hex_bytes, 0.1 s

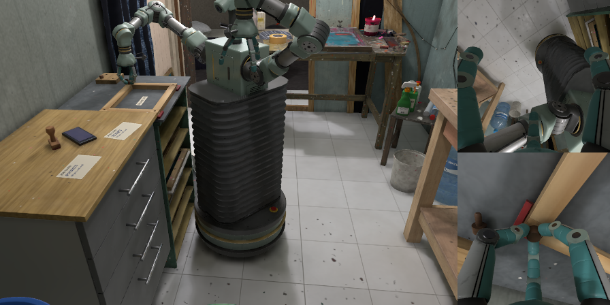R -529 641 1836, -2 100 0, -12 0 -99, 15, tips 0 -15 145, 13 8 145, -14 8 145. L 47 389 1295, 0 100 0, -99 0 16, 142, tips 0 82 147, 71 -41 147, -71 -41 147. Base. Camera 1599, -1 51 86, 100 2 0

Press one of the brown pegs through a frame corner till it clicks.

7FB8007F5800800800FE780078084D89985A87476685A873800807800800800800000800800800800800800800800800800800800
